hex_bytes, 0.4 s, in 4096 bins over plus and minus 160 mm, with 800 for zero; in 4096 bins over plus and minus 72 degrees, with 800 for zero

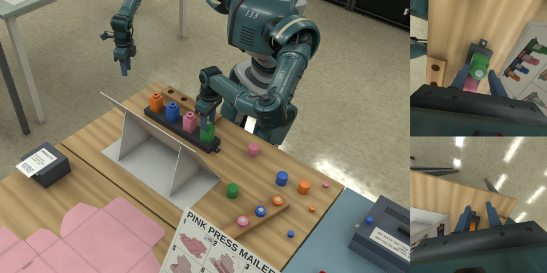R -275 1053 1446, 1 100 -1, 19 1 98, 33. L 55 1086 1181, 0 100 -2, -54 -2 -84, 45. Base. Camera 2050, 3 70 71, 100 -4 0

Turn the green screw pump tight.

800800800800800800B3680680480A809809623F6F800800800
